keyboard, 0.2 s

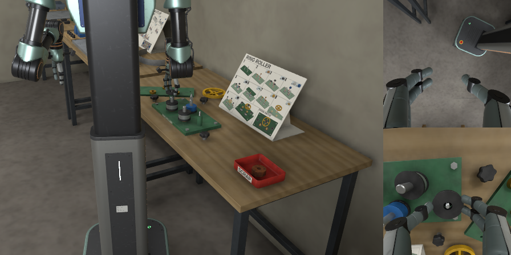R -78 742 1889, 0 100 -1, -49 0 87, 51, tips 0 -34 145, 12 33 146, -12 34 146. L -589 646 1757, 0 100 0, 45 0 -89, 55, tips 0 37 145, 12 -35 147, -12 -36 147. Base. Camera 1687, 1 45 89, 100 -3 0

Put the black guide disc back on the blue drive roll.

R> d1 r17 x15
